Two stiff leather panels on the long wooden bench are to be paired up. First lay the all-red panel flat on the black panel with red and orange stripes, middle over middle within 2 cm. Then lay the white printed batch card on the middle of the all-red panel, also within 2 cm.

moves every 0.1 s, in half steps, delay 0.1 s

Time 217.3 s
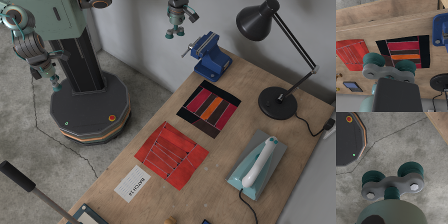C560 R397708399510599496541493409040e326633431 L506697449495599486590510543040e439616470

hold
L496508488499512498500
L494522470497528492500
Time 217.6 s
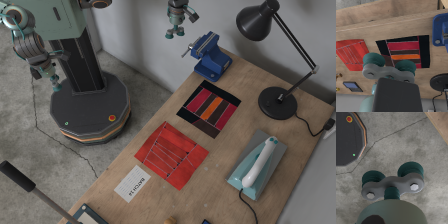C560 R397708399509599496541493409040e326633431 L506697449495599486590510543040e439616470

L490536451496546488500
L485546434497560485500
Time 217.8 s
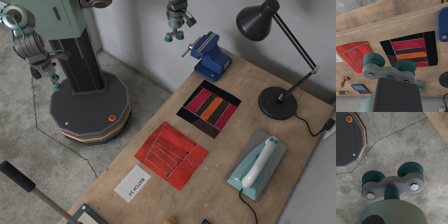C560 R397708399509599496541492409040e326633431 L505700445497599485595508531040e439617468

L482550427497568482500
L482552427497570482500e482542434
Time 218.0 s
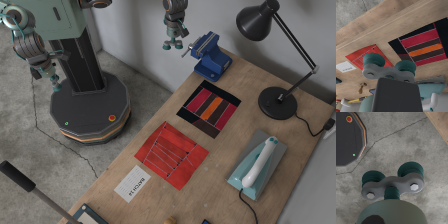C560 R397708399509599496541493409040e326633431 L504705438499599485600502508040e438620462

L483552428497570482500
L483552428497568482500
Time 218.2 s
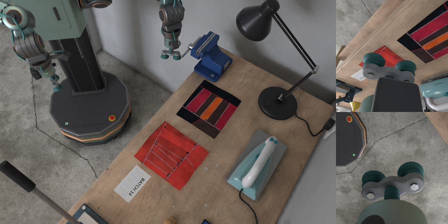C560 R397708399509599496541492409040e326633431 L502711430501599484598496482040e436624455

L483552428498568480500
L483552428498570480500
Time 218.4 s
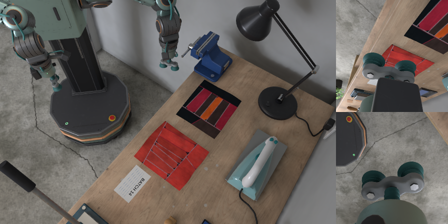C560 R397708399509599496541492409040e326633431 L500716422504598483590489459040e435628449

L482554427501570480500e479554446
L484552426502568479500e477558447
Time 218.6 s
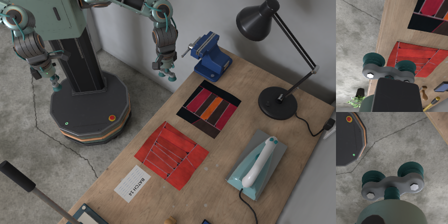C560 R397708399509599496541492409040e326633431 L499722415507598481576483437040e432633444

L483552428503568480500e479558453
L483552428503568480500
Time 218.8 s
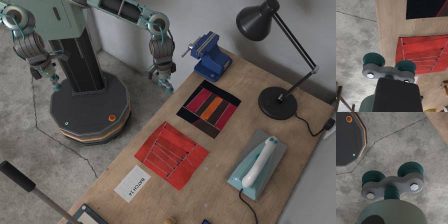C560 R397708399509599496541492409040e326633431 L497727407509598481557479420040e430639438

L483552428504568478500
L483552428504568478500
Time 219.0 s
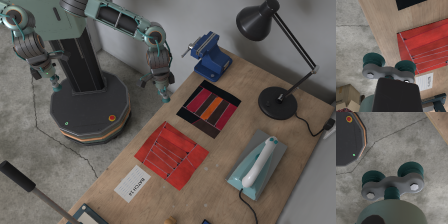C560 R397708399509599496541493409040e326633431 L495733399512597480534477409040e428645434

L483552428507568478500
L485552427507568478500e481566467
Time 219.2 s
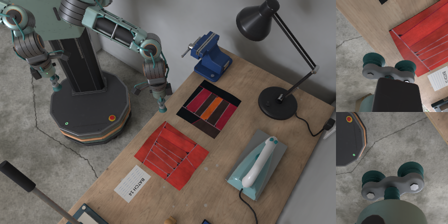C560 R397708399509599496541492409040e326633431 L493740390515597479502478402040e426654429

L485552427508566477500
L483552428508566477500
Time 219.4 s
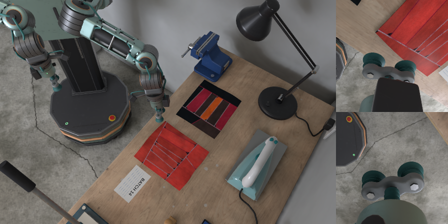C560 R397708399509599496541492409040e326633431 L492744384517596478482481403040e425658427

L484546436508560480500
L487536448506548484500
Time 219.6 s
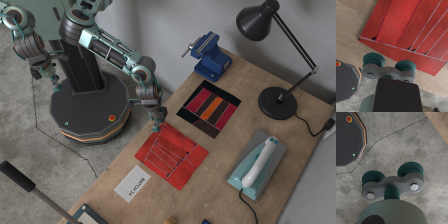C560 R397708399509599496541492409040e326633431 L490749376519595477459487410040e423665424

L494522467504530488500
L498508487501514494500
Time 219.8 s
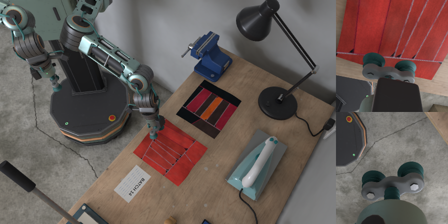C560 R397708399509599496541493409040e326633431 L489753371521595476443492418040e423671422

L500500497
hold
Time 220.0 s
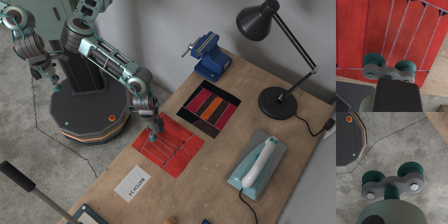C560 R397708399509599496541493409040e326633431 L489753370521595476441492419040e423672422

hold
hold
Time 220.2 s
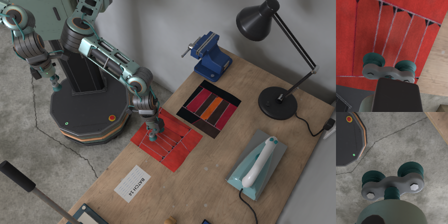C560 R397708399509599496541493409040e326633431 L489753370521595476441492419040e423672422

hold
L500510517502506499460
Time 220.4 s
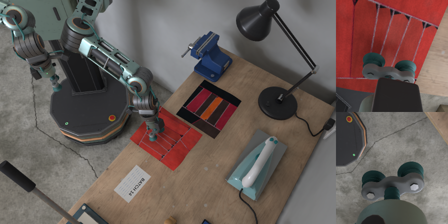C560 R397708399509599496541493409040e326633431 L489753370521595476442492419040e423672422

L500520532503514498500
L502532530505516497500
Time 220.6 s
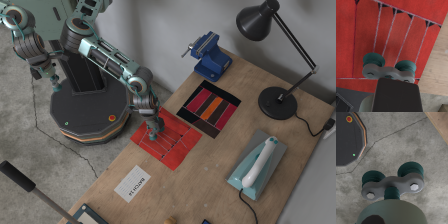C560 R397708399509599496541493409040e326633431 L489755373521595476439493421040e422672422

L507536520503514498500e495530493
L509534509502508499500e503530493
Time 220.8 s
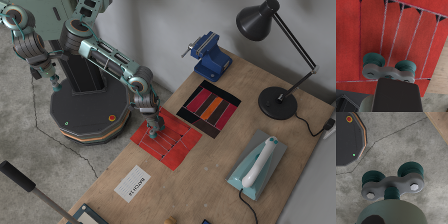C560 R397708399509599496541493409040e326633431 L490758375521595476435495424000e421673421

L508526497e509520496
L507520493
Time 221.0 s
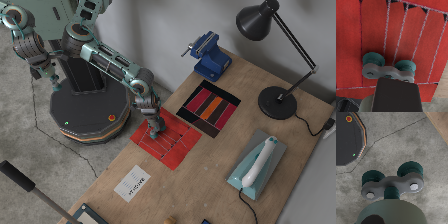C560 R397708399509599496541493409040e326633431 L491762376520595476433496426000e422677421

L505516494
L504510495
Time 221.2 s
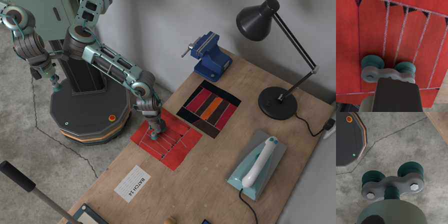C560 R397708399509599496541493409040e326633431 L491763375520595476433496426000e423678420

hold
hold
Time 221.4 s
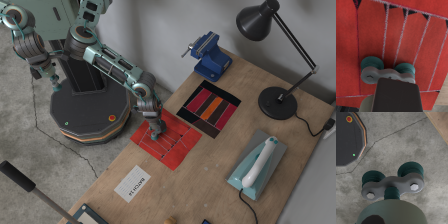C560 R397708399510599496541492409040e326633431 L492764375520595476433496426000e424679420

hold
R475500496 L498480501
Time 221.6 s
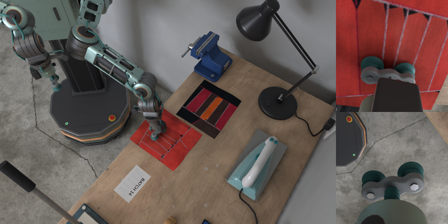C560 R397708399510599496541492409040e326633431 L492764375518596478433496426000e426679420

R451500493 L501458504
R438498492 L512442516
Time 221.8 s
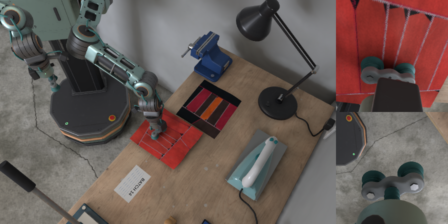C560 R392708398509599496541493409040e322632430 L492760375519595477433496426000e424676421

R442498495 L528438529
R466500497 L556452544500500500500
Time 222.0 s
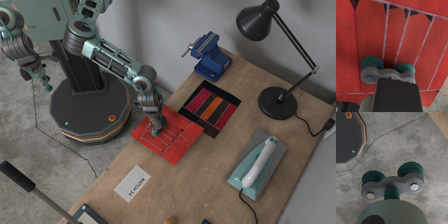C560 R385708398510599496541492409040e316631430 L494754378520595476433496426000e425672422

L578472555501498502500
L590490561e562494505
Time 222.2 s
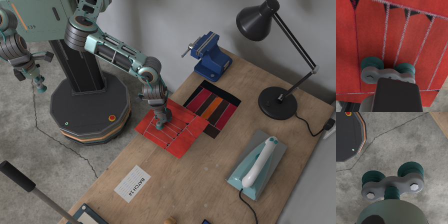C560 R384708398510599496541492409040e315631429 L499751382520595477433496426000e427670422

R504500499 L590496564500498500500e565502505
L584500563499498498500
